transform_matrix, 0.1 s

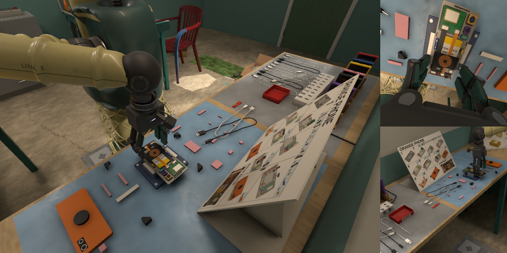R 589 -266 69, -10 0 -99, -1 -100 0, 67. Base. Camera 947 -449 480, -53 52 -67, 70 71 -1
matrix: 0.995 -0.005 -0.103 0.589 -0.005 -1.000 -0.001 -0.266 -0.103 0.002 -0.995 0.069; gripper: 0.067
base: 0.000 0.000 0.000

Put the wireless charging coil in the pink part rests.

matrix: 0.995 -0.005 -0.103 0.590 -0.005 -1.000 -0.001 -0.266 -0.103 0.002 -0.995 0.064
